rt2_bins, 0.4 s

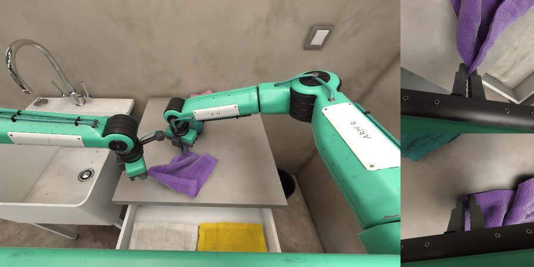R 543 75 885, -2 -5 -100, -42 -91 5, 9. L 402 199 941, -1 0 -100, -91 -41 1, 4. Base. Camera 133 3 1458, 66 1 -75, 2 -100 0

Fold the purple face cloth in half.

0 127 126 128 127 128 128 246 128 128 128 128 128 128 255 128 128 128
